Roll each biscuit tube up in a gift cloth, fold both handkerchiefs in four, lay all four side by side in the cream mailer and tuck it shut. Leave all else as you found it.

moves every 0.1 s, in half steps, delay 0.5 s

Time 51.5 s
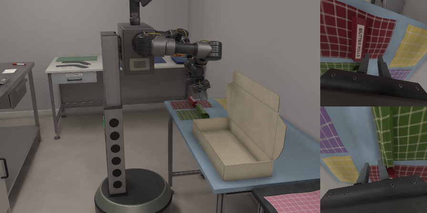C520 R571669766525596514405527484025e571575702 L565669801528596495595473516025e534576857

R527546538497502512500 L524544535499500513500
R515544520 L512544519
R505542507 L504542505
R504536498 L500534500
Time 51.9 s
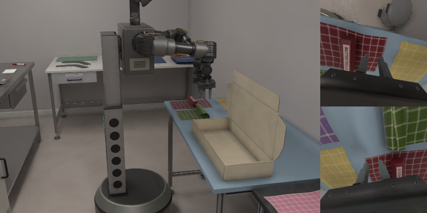C520 R580675783505600507402506483028e564580725 L575675818507600495598494517028e533577860

R504526498 L499522498
R500514500 L500512500
hold
hold
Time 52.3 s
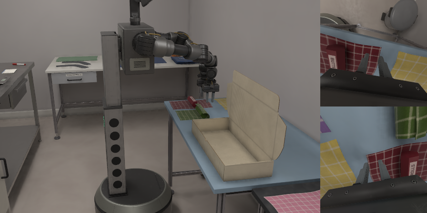C520 R583683789499600506401500484028e557586736 L578683823501600494599500517028e534581856

hold
hold
hold
R500502500 L500502500
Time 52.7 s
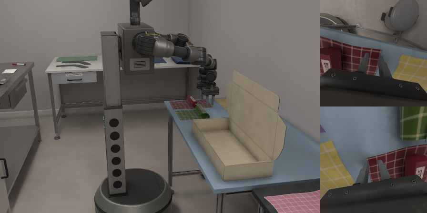C520 R583687789499600506401500484028e554590739 L578687823501600495599500517028e534585854

R500506500 L500506500
R500510500 L500510500
R500512500 L500512500
R500512500 L500510500
R500510500 L500508500
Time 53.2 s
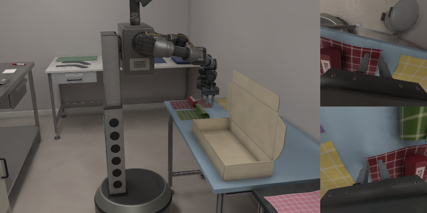C520 R584687789500600506401500484028e555590738 L578687823501600495599500517028e534585854

hold
R500504500500498500497 L500504500500500500497
R500504500500498500496 L500504500500500500496
R500504500500500500509
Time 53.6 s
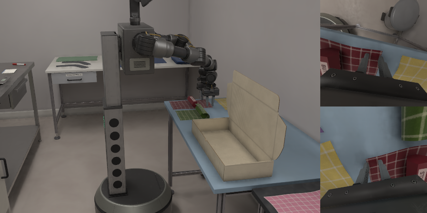C520 R584689789500600506401501484028e554591739 L578689823501600495599500517028e534586854

L501504502500500500503
hold
hold
hold
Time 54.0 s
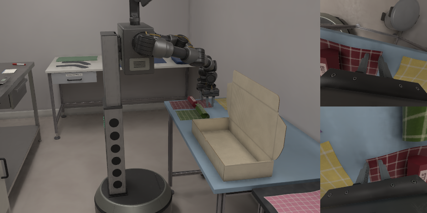C520 R584690789500600506401501484028e553592740 L578690823501600495599500517026e534587853

hold
hold
R500504500500500500496 L500502500500500500496
R497504499
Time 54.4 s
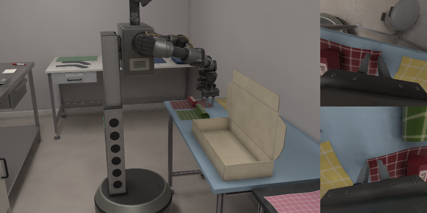C520 R584690789500600506401500484027e553592740 L578690823501600495599500517027e534587853

R496504500500500500495 L497504499500500500495
R496504500500500500495 L496504500500500500495
R495504498 L494502501
R495504498500500500495 L494504501500500500495
R495504498 L496504500
R496504500500500500496 L495502498500500500496
R495504498 L495504498
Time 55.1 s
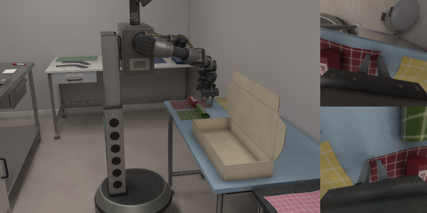C520 R583690789500600506401500484022e553592740 L578690823501600495599500517022e534587853

R495504498500500500497 L496504500500500500497
R495504498 L494504501
R497504499500500500497 L494504501
R497504499 L496504500499500503497e503494497
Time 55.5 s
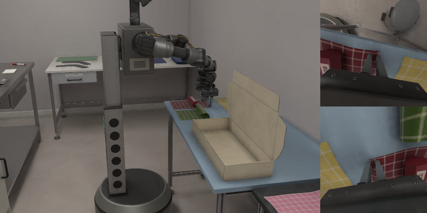C520 R582690788500600506401501484013e554592739 L577690823501600495599499517013e534587854

R496504500 Le501496497
R497504499500500500505 L497504499500500500500
L497504499500500500505
hold
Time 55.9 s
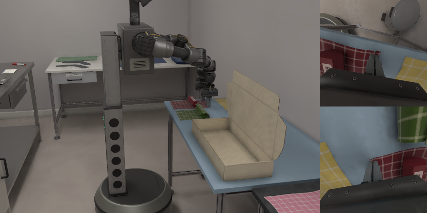C520 R581690788500600506401501484002e555591737 L576690822502600495599499517002e533587855

hold
hold
hold
R497494497 L496494502500500500500
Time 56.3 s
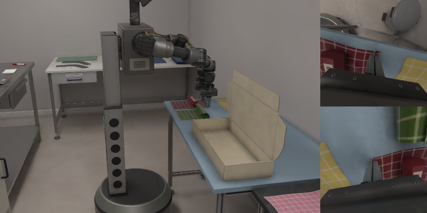C520 R581690788500600506401501483002e555591737 L576690822501600495599500517002e533586855

R495484498e512480488 L494484501
R492470497501500497500 L492468501501500497500
R487462495 L487460501500500496500
R482458495502500495500 L482456499499500494500
R482458495503500492500 L480458498500500491500
R478462494504500489500 L477462497500500489500
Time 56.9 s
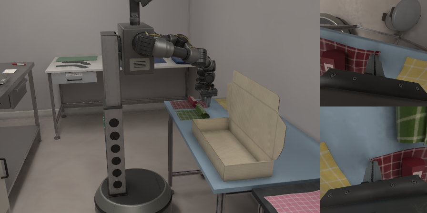C520 R581690788500600506401501483002e555591737 L575690822501600495599500517002e533586856

R475464493504500489500 L475464498500500489500
R473470492503500488500 L471468497501500487500
R469472494504500485500 L468472496502500484500e481478532
R466478493505500482500 L465476495500500480500e478484534
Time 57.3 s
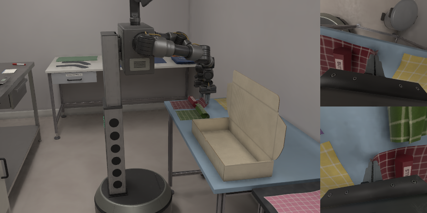C520 R578683788502600507401503483002e560585731 L573682822504600495599497517002e531581861

R464482492507500482500 L463482494500502480500
R464488492506498480500 L460488493499502478500
R462494493508498479500 L460494493500502476500
R462500493508500477500 L461500495500500476500
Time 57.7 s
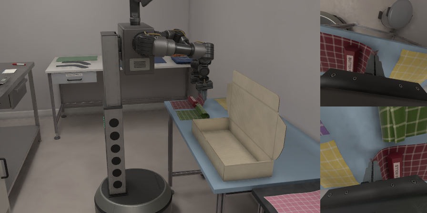C520 R574675787510599510402512484002e564581725 L568675821512599495598489517002e528577869

R462506493508500477500e490508522 L461506495500502476500
R464510492508498477500 L461512495500502476500
R466514493507498475500 L463516494500502476500
R471518493509498474500 L469520494500502474500
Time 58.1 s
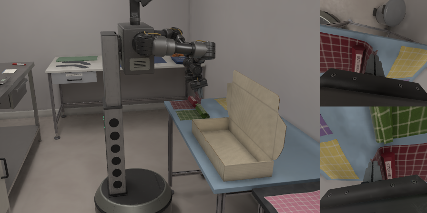C520 R567671785523596515405525484002e565579722 L561671820526596494595475516002e523576875

R476520495509498474500 L474524496501502471500
R481522497506498480500 L480526498500502476500
R485524500504498485500 L486526502501502482500
R490520498 L492520501
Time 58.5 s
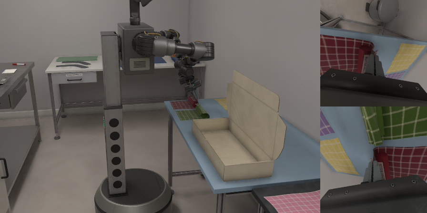C520 R558673784539589521411543485002e563582727 L552672819544590493589457515002e516583881

R494516496 L496516502500500496500
L500510500
R501504497
hold
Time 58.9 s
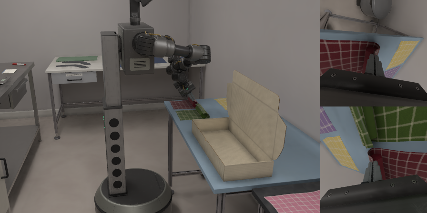C520 R554677783552581526419557487002e558589733 L547677818558581493581443514002e504596888

hold
hold
R499500498499500498510 L498502501500500500510
R497502497499500498509 L496502500
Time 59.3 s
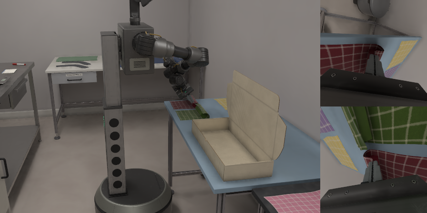C520 R552679783554580527420559487002e557591733 L547679818560580492580441514002e500599889

R492502497 L491502500
R488500498500500500504 L488502498502500499514
R484498498 L486500497e502500499
R481496497500500500507e492498517 L482496495e500498500
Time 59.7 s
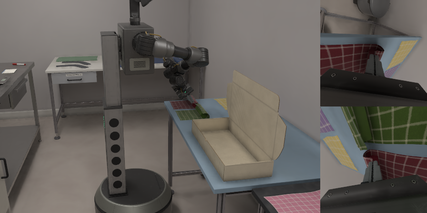C520 R552679783554580527420559487002e557591734 L547679818560579492580441514002e500600889

R481494497e490490522 L482492495e496500502
R483492496e491486524 L483494496e493504503
Re494490516 L488496498e494504502
L496498500500500500503e498500501
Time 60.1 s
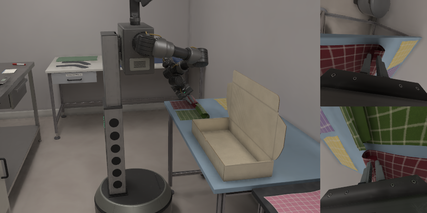C520 R551680783555579527421559487013e556592735 L545680818560579493579441513016e499600889

hold
hold
hold
hold
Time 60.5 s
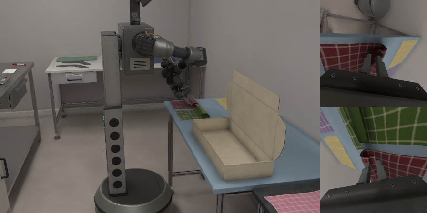C520 R547679782554579527420559487018e554590739 L541679817560579493579441513016e498601890

hold
R500496500 L500496500
R500482500e502482499 L500484500e500484500
R500466500e502464499 L500466500e500466500
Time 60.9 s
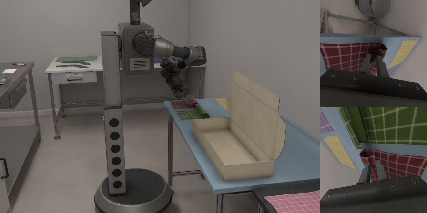C520 R547678782555579527421559487018e554590739 L541678817560579493579441513019e498600890

R499450498e500452500 L500450500e502450499
R499444498e501446502 L499442498e506444499
R500442500e501446502 L499440498e508444499
R500452500e500454500 L500452500e504452498
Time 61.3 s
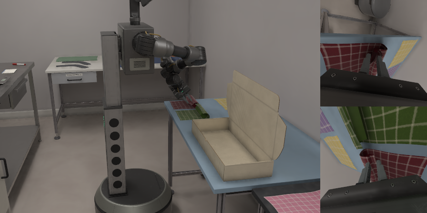C520 R547678782555579527421559487018e554590739 L541678817560579493579441513019e498600890

R500458500e500458500 L500460500e500458500
R498468501e499464498 L500470500e493468499
R498482501e499478498 L499482498e493482499
R499496498 Le496494500
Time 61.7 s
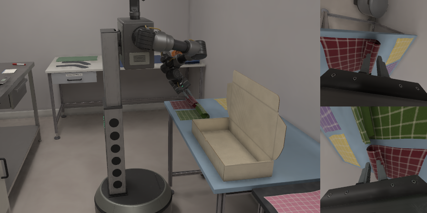C520 R547668782555579527421559487018e554581739 L541668817561579493579441513019e499591890

hold
hold
L501498502
hold
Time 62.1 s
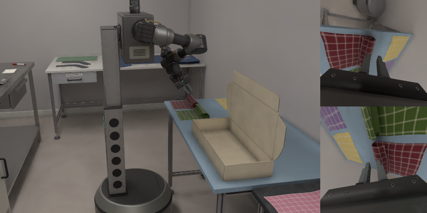C520 R547660782555579527421559487018e554571739 L541660817560579493579441513019e498582890

R501500497499500503503 L500500496499500503500
R503502492499500507500 L503504492499500507500
R513508484495502513509 L510508489499500513508
R520514472492502521500 L518514486501498522500
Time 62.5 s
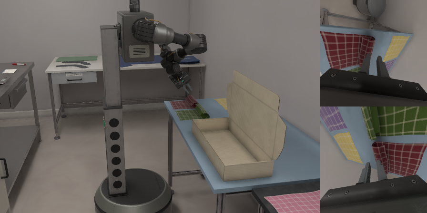C520 R547660782555579527421559487018e554571739 L541660817560579493579441513019e498582890

R524518465490500526508 L522518486502498530516
R525518461489500531500 L522520486504498535500
R525518461489500531507 L521518484503498536507
R525516461488500533500 L521518482503498536500
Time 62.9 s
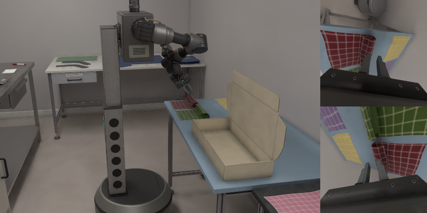C520 R548660781552581526419557486027e555571737 L541660816558581492581443514019e501580889

R525518461488502533508e522488440 L520518480501498537508
R525518461488502532500 L522516480502498534500
R526518458488500532507 L522516480502498534507
R524516459488500532500 L522516480502498534500
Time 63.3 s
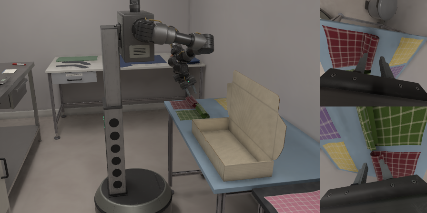C520 R552664774537591519410540483041e562569724 L546664813541591493591460514041e516573878

R526514458488500533508 L522516480500498535508
R525514461488502532500 L522514480500498535500
R525514461488502532506 L520514480502498534507
R523516462487502530500 L520514480501498532500
